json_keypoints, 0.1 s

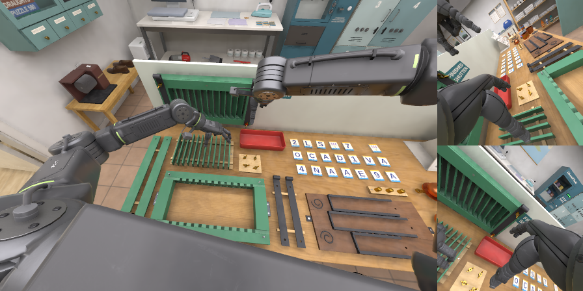R 534 -16 339, 0 0 -100, 100 0 0, 81, tips 13 -11 103, 20 89 104, 5 90 105, -8 34 56, -18 33 51. L 472 101 200, -6 -15 -99, -37 92 -11, 81, tips 13 11 103, 20 -89 104, 5 -90 105, -9 -34 56, -18 -33 51. Base. Camera 125 17 689, 56 13 -82, 22 -98 0
{"right": {"points": [534.0, -15.4, 458.8, 483.5, -15.6, 338.9, 584.1, -15.7, 338.7], "thumb": [12.7, -10.6, 103.2], "index": [19.7, 88.9, 104.3], "middle": [5.4, 89.6, 105.3], "ring": [-8.4, 33.8, 55.7], "little": [-18.3, 32.6, 50.8]}, "left": {"points": [479.5, 118.5, 318.7, 453.1, 147.1, 194.5, 490.7, 54.5, 206.0], "thumb": [12.7, 10.6, 103.2], "index": [19.7, -89.0, 104.3], "middle": [5.4, -89.5, 105.2], "ring": [-8.7, -33.7, 55.5], "little": [-18.3, -32.7, 50.8]}, "base": [0.0, 0.0, 0.000]}

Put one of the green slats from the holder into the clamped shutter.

{"right": {"points": [533.9, -15.3, 458.7, 483.4, -15.4, 338.8, 584.0, -15.5, 338.7], "thumb": [12.5, -10.3, 103.3], "index": [19.8, 89.0, 104.3], "middle": [5.5, 89.6, 105.3], "ring": [-8.4, 33.8, 55.9], "little": [-17.9, 33.1, 51.3]}, "left": {"points": [476.5, 99.7, 308.1, 458.8, 140.4, 185.8, 486.9, 44.0, 191.0], "thumb": [12.6, 10.4, 103.3], "index": [19.2, -89.1, 104.2], "middle": [5.5, -89.6, 105.3], "ring": [-8.8, -33.7, 55.5], "little": [-18.1, -32.7, 50.6]}, "base": [-0.1, 0.0, 0.000]}
